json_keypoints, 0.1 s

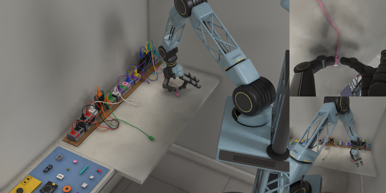R 474 -470 846, -21 -3 -98, -93 -31 21, 13, tips 0 -19 158, 30 125 156, 0 17 160, -30 124 157. Base. Camera 122 1434 2290, 22 -76 -61, -96 -27 -2
{"arm": {"points": [500.1, -466.5, 962.6, 489.6, -465.2, 842.0, 459.1, -475.5, 849.0], "thumb": [0.0, -19.4, 157.9], "index": [30.3, 124.9, 156.5], "middle": [0.0, 16.8, 159.8], "ring": [-30.3, 124.3, 157.2]}, "base": [0.0, 0.0, 0.000]}

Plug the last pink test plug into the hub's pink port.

{"arm": {"points": [500.5, -467.3, 953.7, 491.1, -465.9, 832.9, 460.4, -476.5, 839.7], "thumb": [0.0, -19.4, 158.0], "index": [30.3, 124.8, 156.7], "middle": [0.0, 17.1, 159.9], "ring": [-30.3, 125.3, 156.8]}}
